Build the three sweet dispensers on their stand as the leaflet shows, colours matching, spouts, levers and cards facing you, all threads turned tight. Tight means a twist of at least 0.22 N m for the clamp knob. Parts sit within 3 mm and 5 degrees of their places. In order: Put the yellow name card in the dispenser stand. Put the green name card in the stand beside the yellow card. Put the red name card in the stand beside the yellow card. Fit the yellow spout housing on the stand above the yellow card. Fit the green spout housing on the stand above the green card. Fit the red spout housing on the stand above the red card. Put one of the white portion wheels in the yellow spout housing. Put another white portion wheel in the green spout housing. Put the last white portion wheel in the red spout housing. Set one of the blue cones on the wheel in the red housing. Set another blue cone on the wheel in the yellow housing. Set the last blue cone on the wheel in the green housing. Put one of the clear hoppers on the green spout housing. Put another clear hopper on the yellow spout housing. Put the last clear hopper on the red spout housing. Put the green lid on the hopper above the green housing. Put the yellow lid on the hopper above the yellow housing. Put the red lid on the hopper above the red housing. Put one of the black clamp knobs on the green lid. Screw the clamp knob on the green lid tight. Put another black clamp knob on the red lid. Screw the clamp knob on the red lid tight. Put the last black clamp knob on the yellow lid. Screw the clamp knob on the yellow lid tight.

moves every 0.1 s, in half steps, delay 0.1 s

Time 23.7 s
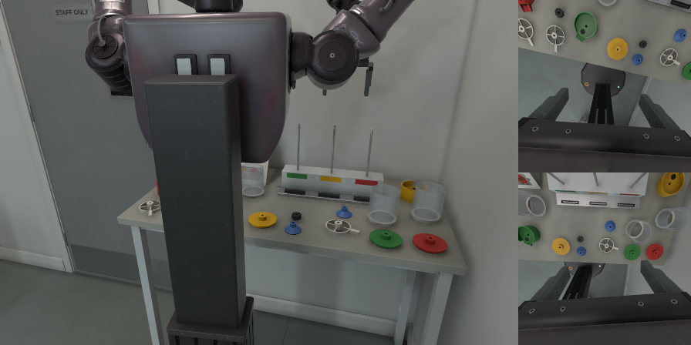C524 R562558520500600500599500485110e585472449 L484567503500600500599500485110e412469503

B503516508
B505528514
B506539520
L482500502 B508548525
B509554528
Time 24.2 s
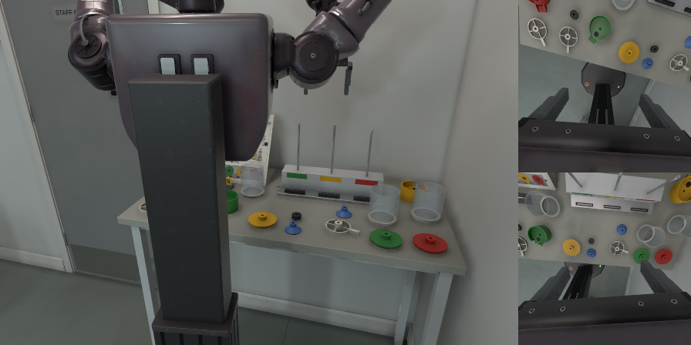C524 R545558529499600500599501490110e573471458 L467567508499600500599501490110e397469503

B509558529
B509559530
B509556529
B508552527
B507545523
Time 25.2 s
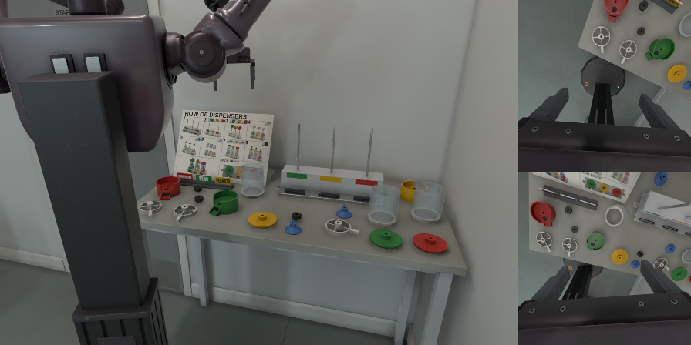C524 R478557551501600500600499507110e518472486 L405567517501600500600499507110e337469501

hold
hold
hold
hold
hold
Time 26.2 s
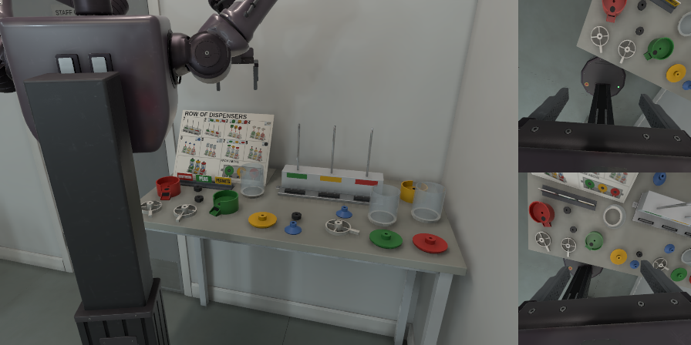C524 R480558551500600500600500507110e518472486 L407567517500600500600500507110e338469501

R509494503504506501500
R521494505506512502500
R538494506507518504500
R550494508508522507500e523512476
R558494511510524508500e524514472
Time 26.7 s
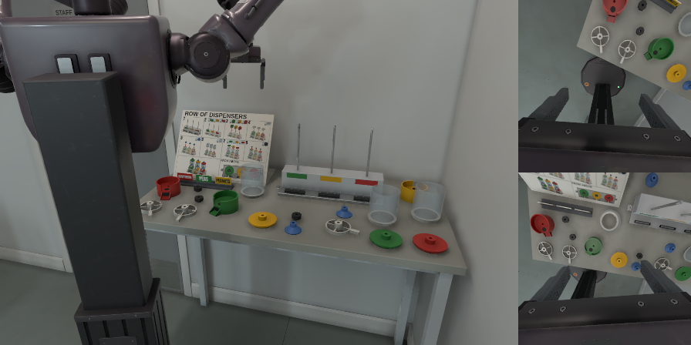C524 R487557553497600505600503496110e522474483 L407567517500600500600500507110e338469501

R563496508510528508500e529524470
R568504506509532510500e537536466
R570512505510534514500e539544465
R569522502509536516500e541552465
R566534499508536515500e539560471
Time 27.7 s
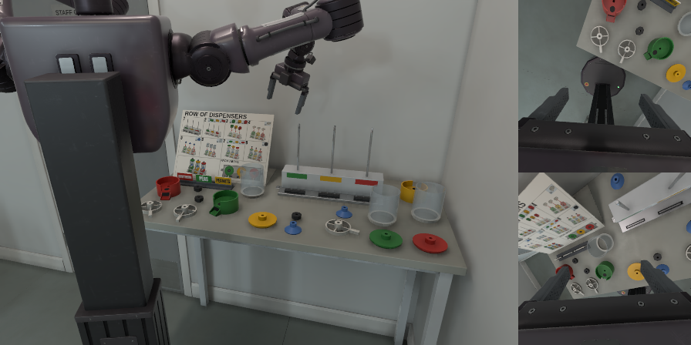C524 R519575556476594524574533441110e542503466 L407567517500600500600500507110e337469501

R465590511492516516500e513594530
R444592515490510516500
R428586518489504513500e495586553
R415576522491498508500e485574563
R404564527493494502500e476562576
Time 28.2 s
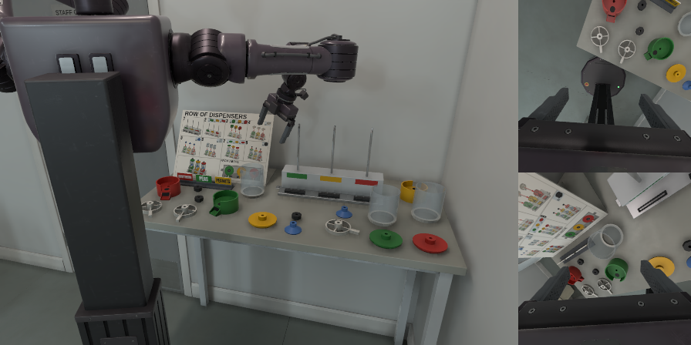C524 R505600561465592518562538431110e544527474 L407567517500600500600500507110e337469501

R401558524492492497500e469550580
R403546524494488494500e464534583
R410536523495484490500e457524585
R420526524499484485500e454512580
R429520523502484482500e454498575
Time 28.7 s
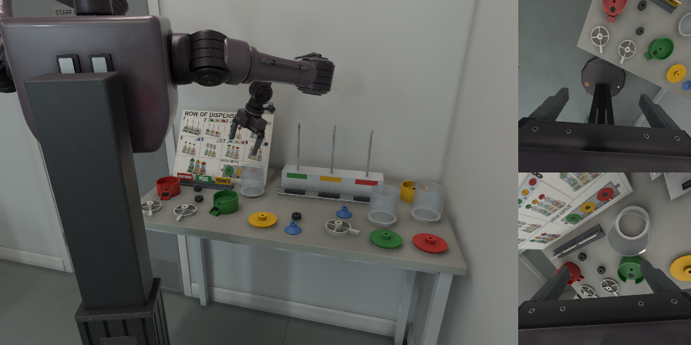C524 R479614569468595508572530437110e535539496 L407567517500600500600500507110e337469501

R440512522503484480500e454490569
R452504524505486479500e454484562
R463500523508486477500e453478558
R473496523508488477500e456478549
R482492523509490480500e458476543
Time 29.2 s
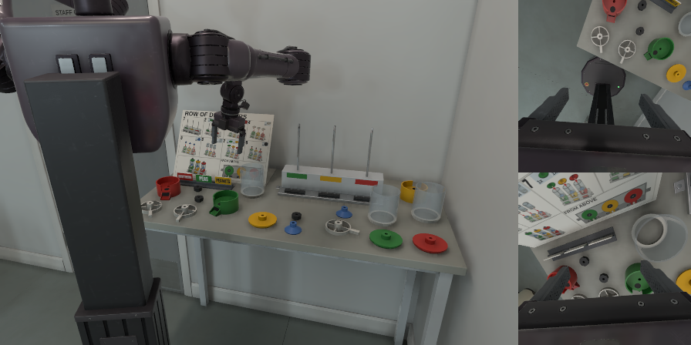C524 R466617577487599509585516449110e523536514 L407567517500600500600500507110e337469501

R487490521508492482500e463474536
R492488518508494484500e467480529
R496488513506494487500e477484520
R495492509505496491500e480486516
R496494505504498495500
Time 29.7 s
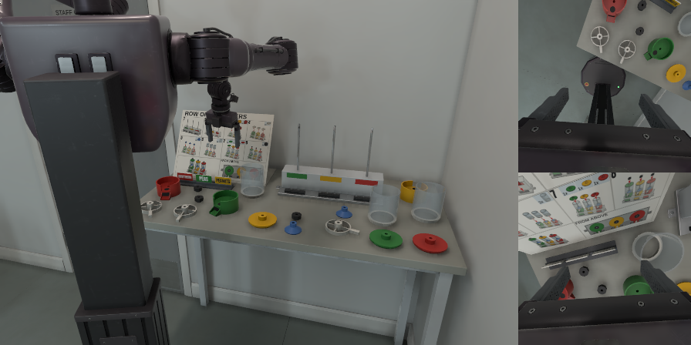C524 R463615583501599516590506456110e514530522 L407567517500600500600500507110e338468501

hold
hold
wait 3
R495496496
hold
R495498496
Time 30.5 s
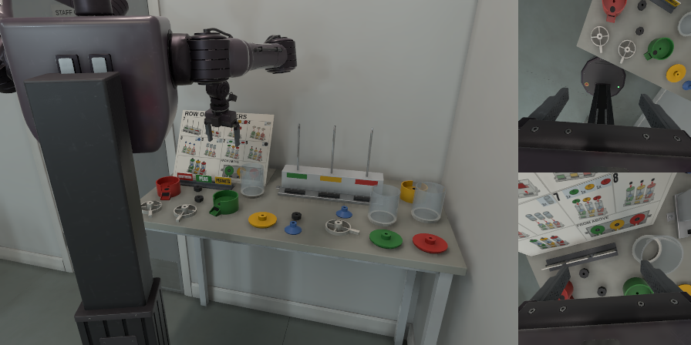C524 R463614583503599516590505456110e513529523 L407567517500600500600500507110e337469501

hold
hold
R499502497501500498466 L494498500500498500500
R497522497499496497500 L481498513500488500500
R492550497499492497500 L466498526500472500500
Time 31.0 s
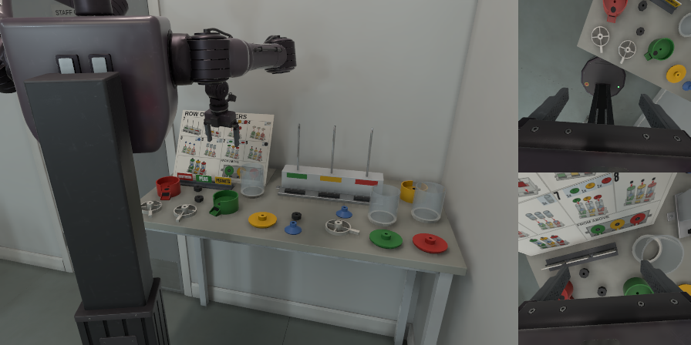C524 R463615583503599517590504457110e513529523 L406567518500600500600500509110e337469501

R492576499497488497500 L460500531500450500500
R489592501497482497500 L463500528500430500500
R491588501497482497500 L469498523502420501500
R494574498499486496500e469530511 L474498521502420501500
R497554497501492498500e473520510 L475498517502420501500
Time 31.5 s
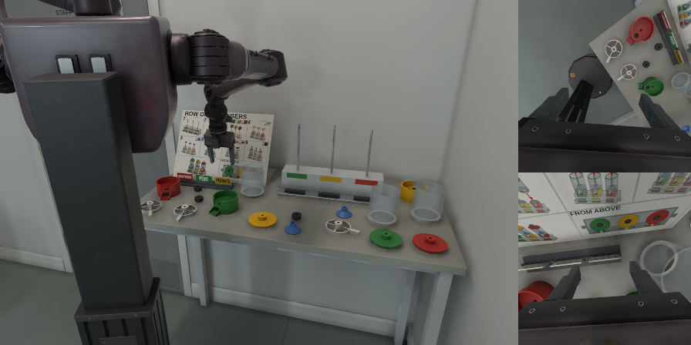C524 R461637584504599514595500469076e507538526 L397567526500600500578500563110e330472501

R497534495 L475498517500420500500
R497514497 L475498517500420500500e488512504
R499504497 L475498519500420500500e489510503
L475498519500420500500
L475498519501418503500
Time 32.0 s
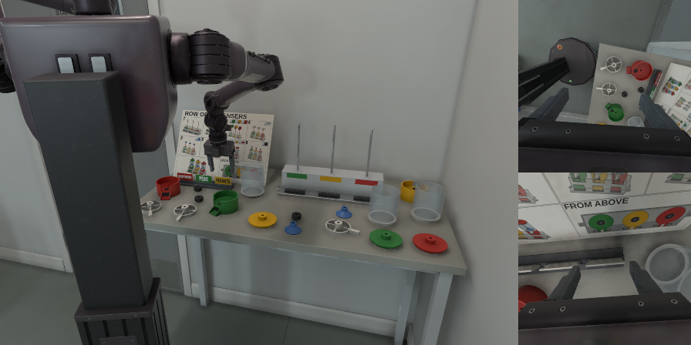C524 R460645584505599514596500472076e504541527 L391567532500600499511501599110e325476502

L475498519501418503500e493506502
L477498520500420500500e496496492
L477498520500420500500e493500496
L475498517502420501500e491510503
L475500517502420501500e493506502
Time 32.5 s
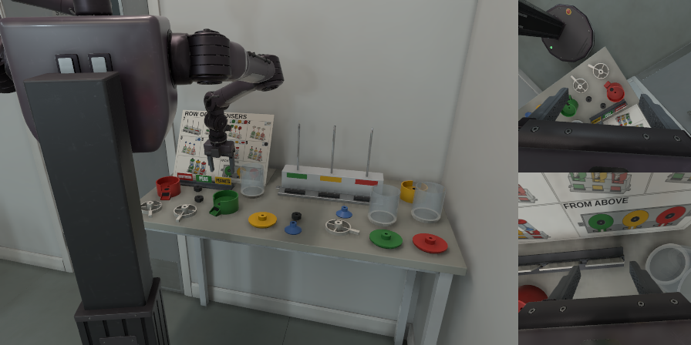C524 R460644584504599514596500472076e504541527 L384566539499600499437500578110e322477501

L474498521502420501500e499496496
L475498519500420500500e499500497
L475498517500420500500
L477498520500420500500e496508505
L477498518500426500500e504496499
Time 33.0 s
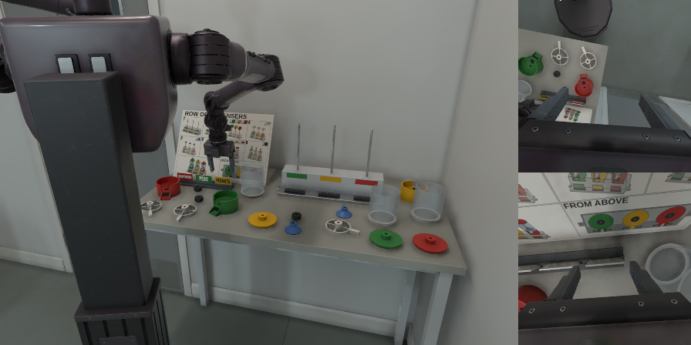C524 R460644584505599514596500472076e504541527 L377566545500600499401500511110e319479500

R501498498 L486498510502454501500e506494500
L496498501502484501500
hold
hold
hold
hold
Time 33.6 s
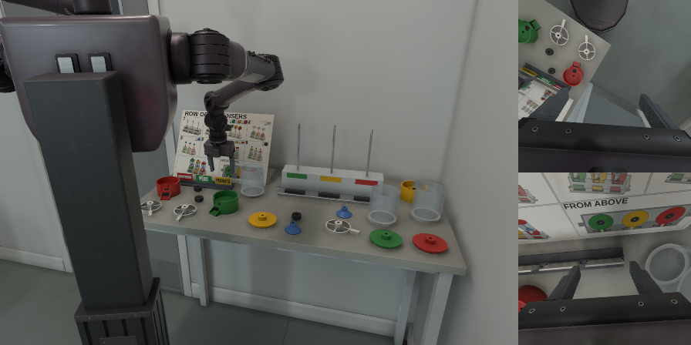C524 R461644584505599514596500471076e504541527 L375566547500600499402500482110e319478500

L499500496
R501498498 L498498493
hold
hold
hold
L501500498
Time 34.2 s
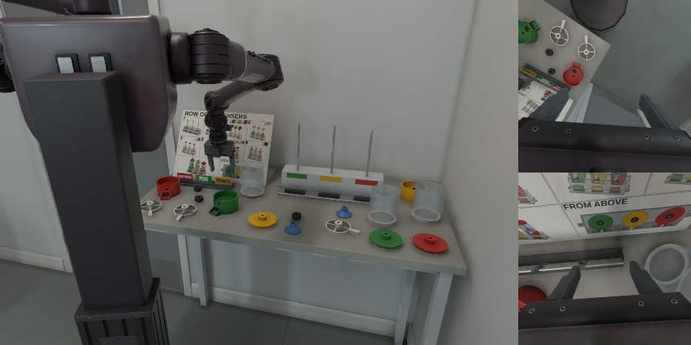C524 R461644584505599514596500471076e504541527 L374566546500600499402500483110e318478499

L495500503500482500500
L484498511500448500500
L477498518500426500500
L475500519500420500500e503504505
L475498519500420500500e509494499
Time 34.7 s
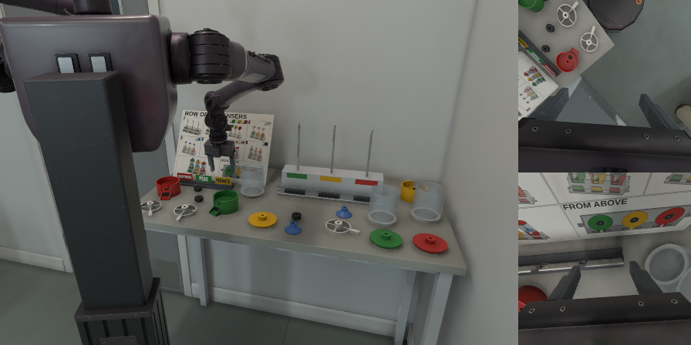C524 R461644584505599514596500471076e504541527 L371566550500600499417500444110e317480500

L477496520500420500500e505502504
L477498520500418500500e499512510
L475500517499418502500e501506509
L475498519499420502500e507498504
L477498520502420501500e504502506
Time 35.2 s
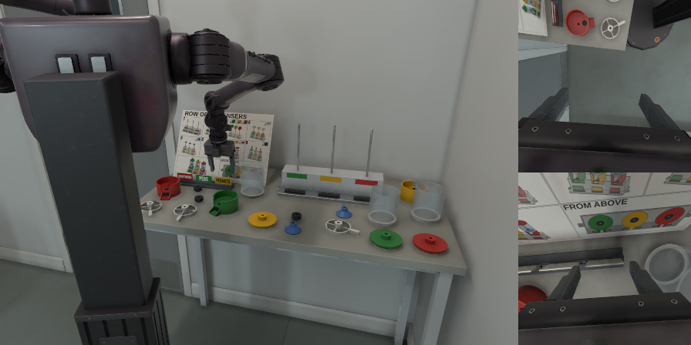C524 R461644584505599514596500471076e504541527 L364566556500600499481499402110e316481500

L477498518502420501500e499512510
L477498518500420500500e500512513
L475498519500420500500e508500507
L475498519500420500500e510500508
L477498520499418502500e504510512
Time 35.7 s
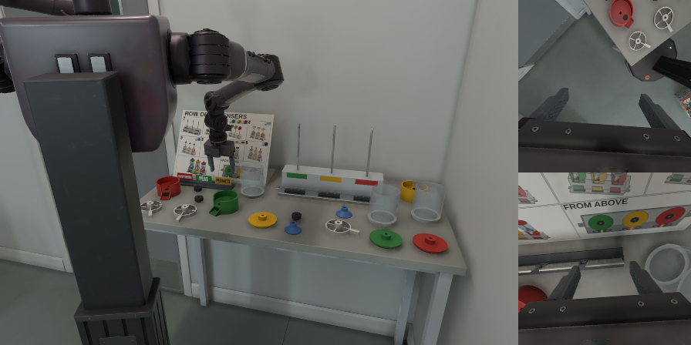C524 R461645584505599514596500472076e504541527 L357566562501600499556499417110e316482501

L477498518499418502500e504512514
L477498520502420501500e509502510
L474498521502420501500e509502510
L471498524500426500500e509508516
L465498528500438500500
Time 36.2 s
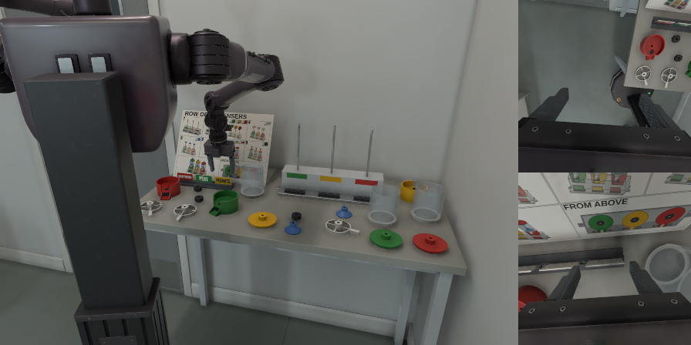C524 R461644584505599514596500472076e504541527 L350565569500600500598500480110e316483502

L465498528500456500500
L471498524500480500500
L480500514
L492498504
hold
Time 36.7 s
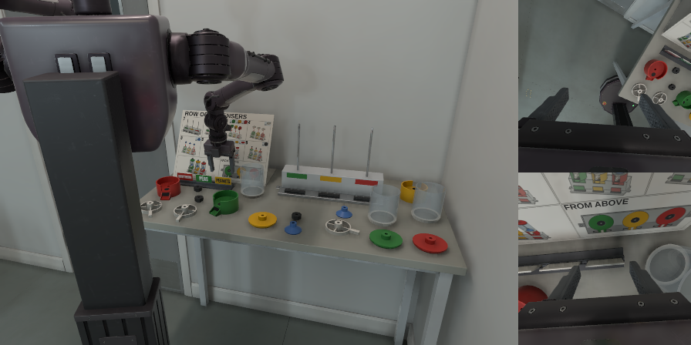C524 R460645584505599514596500472076e504541527 L343566576501600499600499507110e318485505

hold
hold
L499500497
R499500497
R499514497
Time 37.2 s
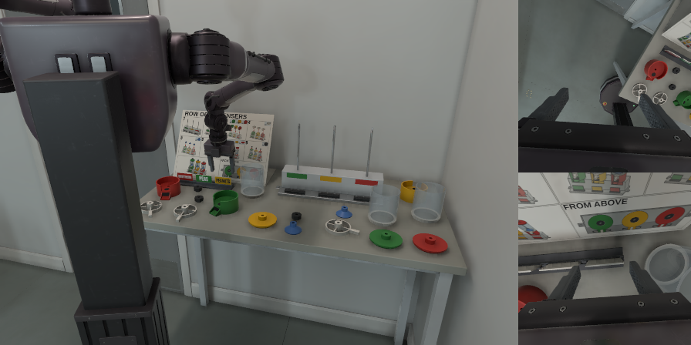C524 R461644584505599514596500471076e504541527 L343565576500600500600500507110e318485505

R501530498
R501534496500498500500
R501530496
R501524496500500500500
R499518497
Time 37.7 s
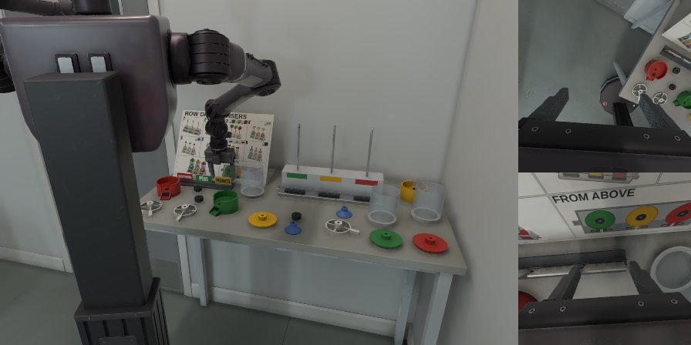C524 R461652584504599514596499472076e502545527 L343565576500600500600500507110e318485505

hold
hold
R501498498500500500496
hold
hold
hold
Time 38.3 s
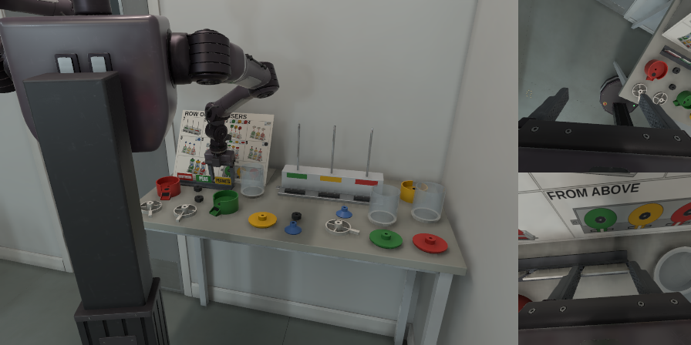C524 R460654584504599514596500472076e500546527 L343565576500600500600500507110e318485505

R501498496500500500496
hold
R501498498500500500496
hold
hold
hold
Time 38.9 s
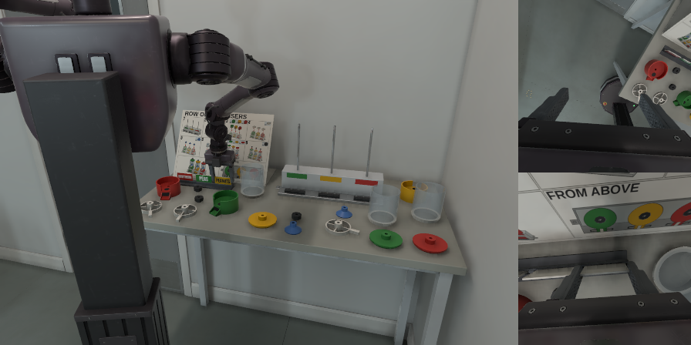C524 R460654584504599513596499472069e500546527 L343565576500600500600500507110e318485505

R501480498
R501460498
R503436497
R508416494e523458499
R517404493e526450498
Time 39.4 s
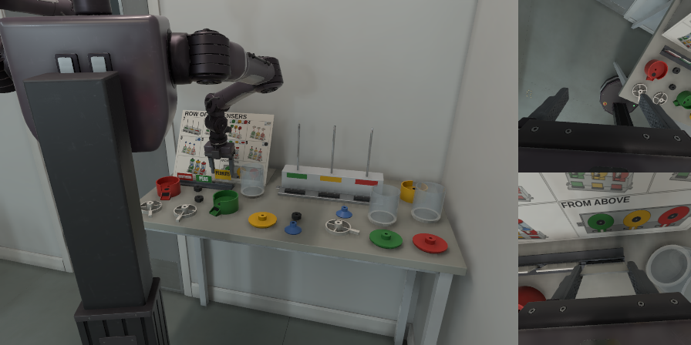C524 R461644584504599514596500472069e504543526 L343565576500600500600500507110e318485505

R527404488e533454490
R546412484e543460479
R564424479e548466470
R578444476e554476459
R590464471e554484453
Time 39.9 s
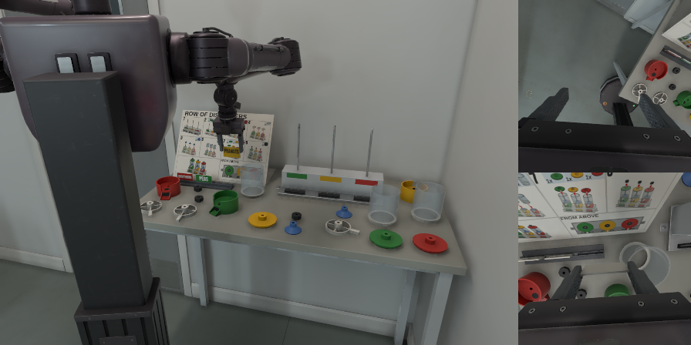C524 R473620580504599514596500472069e517530520 L343565576500600500600500507110e318485505

R596482471e551486450
R597494469
R597504469
R597510469
R597516469
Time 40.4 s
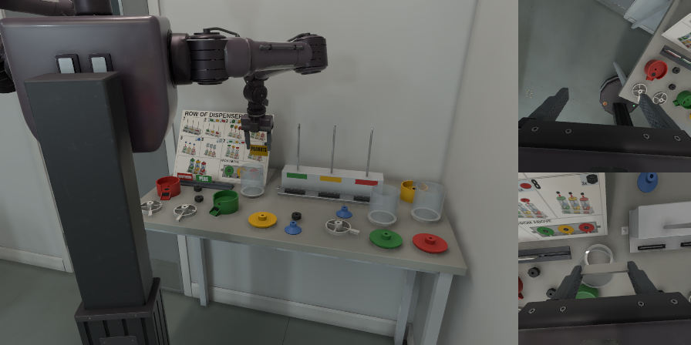C524 R500618572504599513596500472069e532527504 L343565576500600500600500507110e318485505

R594520471
R592524470
R592528472
R590532471
R590534471
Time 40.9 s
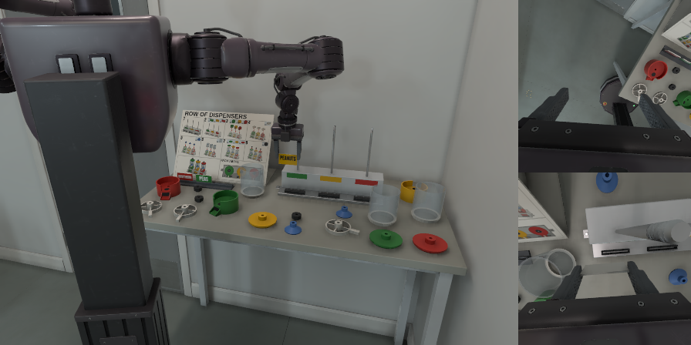C524 R527625564504599513596500472069e540528489 L343565576500600500600500507110e318485505

R588538470
R585542472
R584546471
R580546474
R568542479e494506519
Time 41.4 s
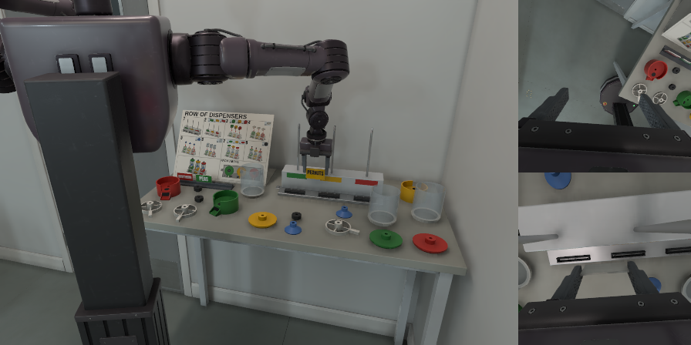C524 R552637557504599513596500472069e541530483 L343565576500600500600500507110e318485505

R553540482e492510525
R533532490
R516526491
R506512494
hold
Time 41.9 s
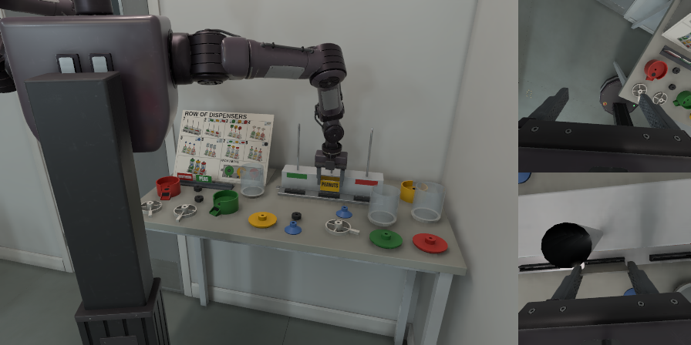C524 R563647554504599513596500472069e540532487 L343565576500600500600500507110e318485505

hold
hold
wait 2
R496498499
hold
R496496499
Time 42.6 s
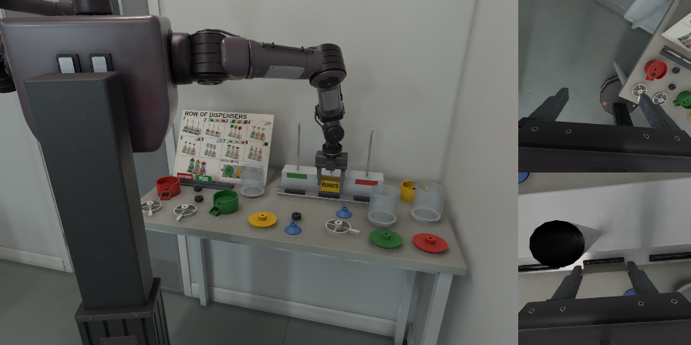C524 R563648554504599513596500472069e540532487 L343565576500600500600500507110e318485505

hold
hold
hold
R497502497
R497506497499500502500
R497508497
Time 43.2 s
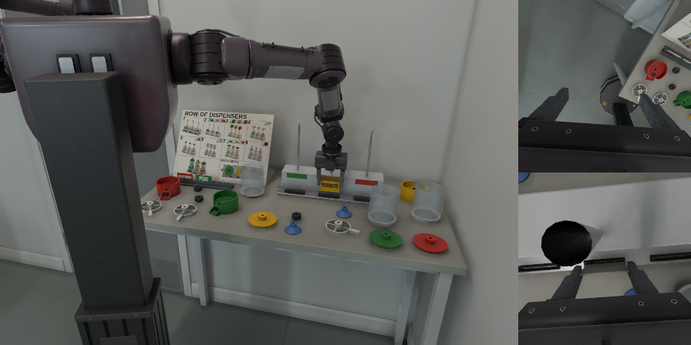C524 R562648554504599513596500472069e540533487 L343565576500600500600500507110e318485505

R497508497
R497510497
R497512497
R499512497
R499510497
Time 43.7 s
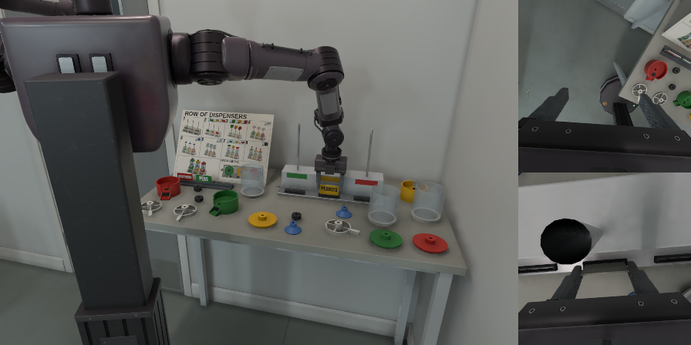C524 R562652554503599513596500472069e539534489 L343565576500600500600500507110e318485505

R499506497
hold
hold
hold
R499496497500500500514
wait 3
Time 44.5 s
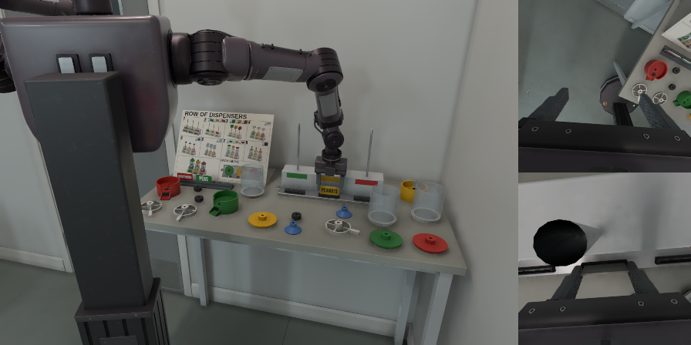C524 R563653553504599513596500472069e539535490 L343565576500600500600500507110e318485505

hold
hold
R497494497
R496474494
R489452494
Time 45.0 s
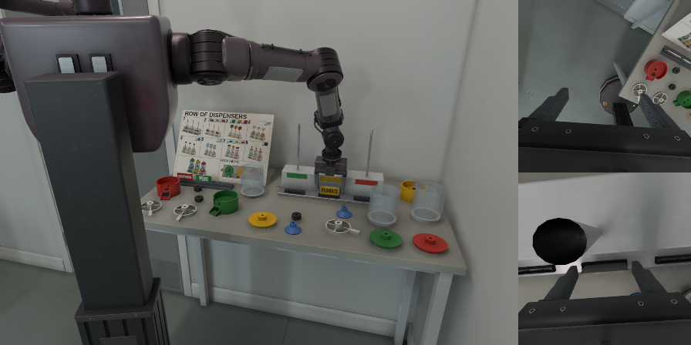C524 R562653553504599513596500472083e539535490 L343565576500600500600500507110e318485505

R461442502
R428444514500500500496 L497498495
R411452521
R408458524
R406462528500500500497
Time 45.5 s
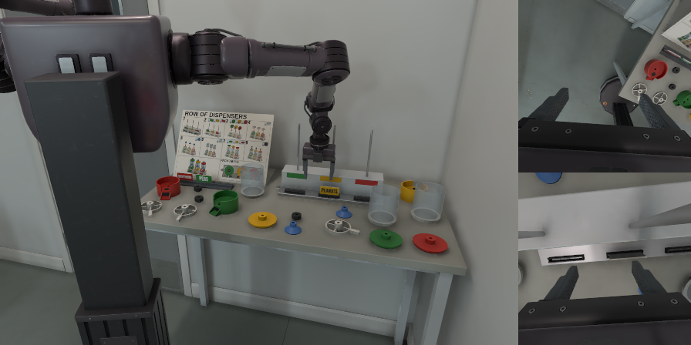C524 R549639556504599513596500472079e541530483 L343565575500600500600500507110e318485505

R404466527
R405468525e487496538
R405470525e482496547
R403474526e478500552
R401478526e472504558
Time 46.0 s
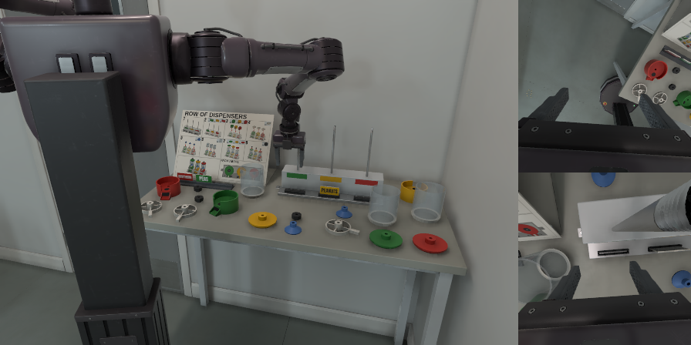C524 R523630564504599513596500472076e539529490 L343565576500600500600500507110e318485505

R402482528e466506563
R400486528e461506565
R400490528e457506566
R400494528e451510566
R400498528e444510566
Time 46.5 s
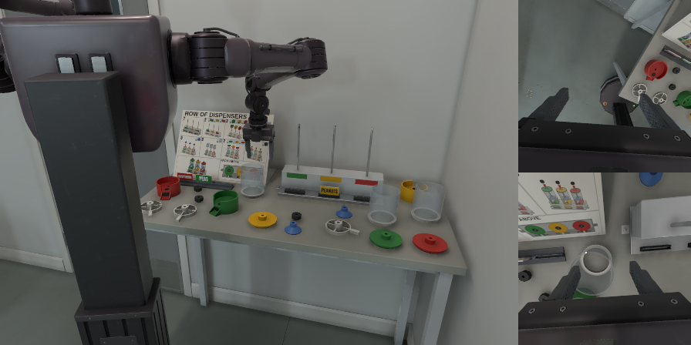C524 R496626573504599513596500472076e531529506 L343565576500600500600500507110e318485505

R401502526e435512567
R403508526e430514563
R403512526e425514559
R403516526
R404520527
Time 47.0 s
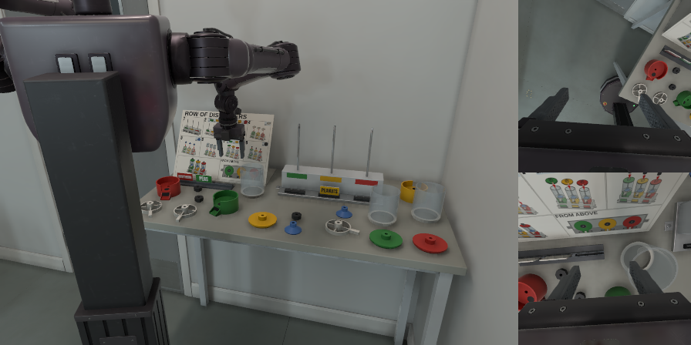C524 R468628581504599513596500472076e514532522 L343565576500600500600500507110e318485505

R407528526
R415536522
R431544517
R449546513
R473540506
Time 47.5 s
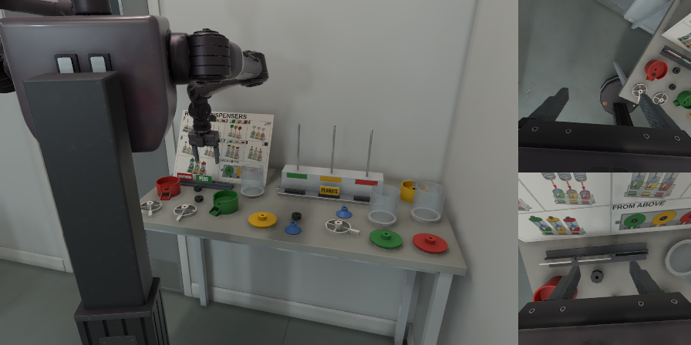C524 R444637588504599513596500472076e491540532 L343565576500600500600500507110e318485505

R491530501e469514504
R501516498
hold
hold
hold
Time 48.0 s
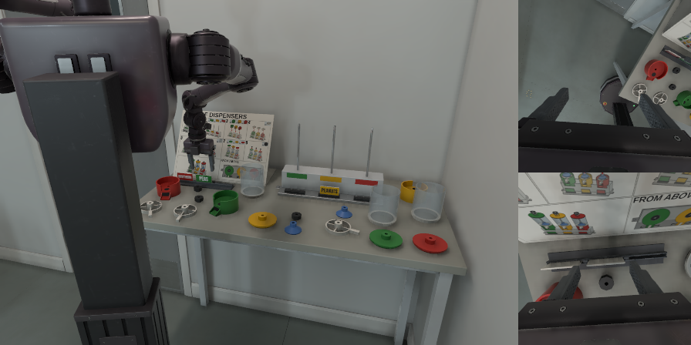C524 R440644590504599513596500472076e485543533 L343565576500600500600500507110e318485505

hold
hold
R503500497
R506500496
hold
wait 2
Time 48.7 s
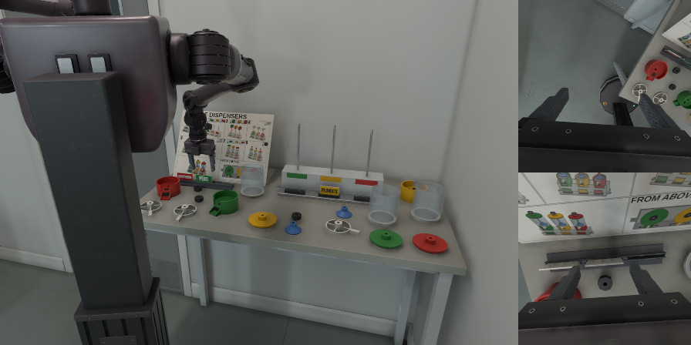C524 R440644590504599513596500472076e486543533 L343565576500600500600500507110e318485505

R499516497
R499532497
R501534496
R503528497
R501524496
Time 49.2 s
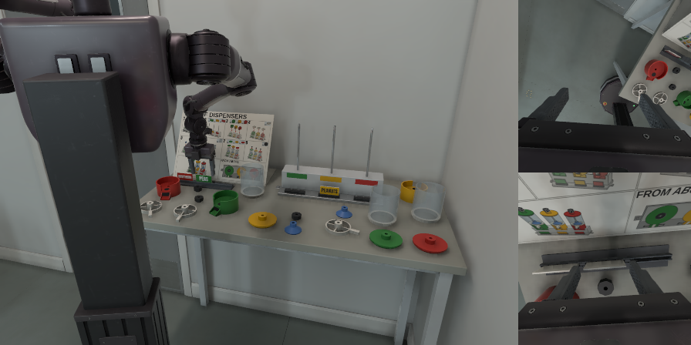C524 R440650590504599513596500472076e483546532 L343565576500600500600500507110e318485505

R501518498
hold
hold
R501498498502502501496
hold
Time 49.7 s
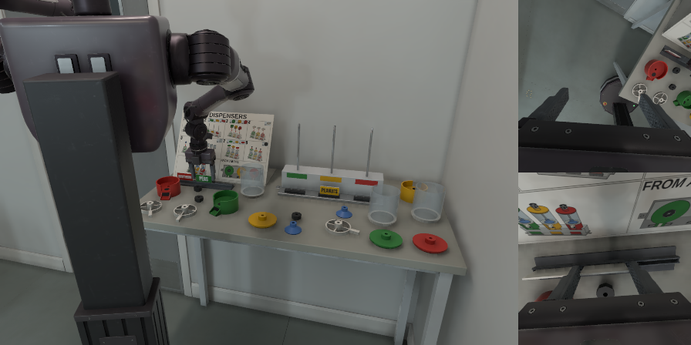C524 R440654590504599513596500472076e482549532 L343565576500600500600500507110e318485505

R501498496500500500500
hold
R501498496500500500496
hold
R503498497500500500496
